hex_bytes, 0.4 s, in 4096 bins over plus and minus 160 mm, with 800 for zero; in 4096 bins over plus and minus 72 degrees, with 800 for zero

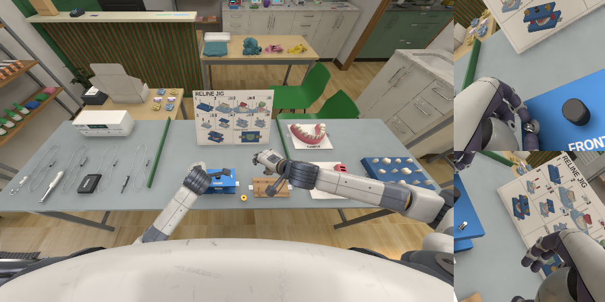R 147 565 321, -1 97 25, -59 -20 78, 39, tips 15 20 124, 23 73 125, 6 74 125, -10 40 66, -21 39 60. L -106 641 309, 0 100 0, 27 0 -96, 7, tips 16 -31 107, 18 -61 108, 6 -44 64, -10 -42 58, -21 -41 52. Base. Head 0 54. Camera 713, 0 81 58, 100 0 0

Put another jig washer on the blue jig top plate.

80080080080080080096F8008008008008008008008008008008008008008008007E7826800800800800F587F88138077FF7E580B800800800800800800800800800800800800800800
